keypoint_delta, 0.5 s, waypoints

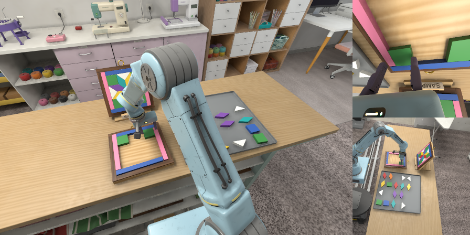R -154 587 501, 10 99 3, -93 10 -34, 54. Base. Head -17 45. Camera 1506, 0 71 71, 100 0 0

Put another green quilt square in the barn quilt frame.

R692484497487505495486496497 B500500500
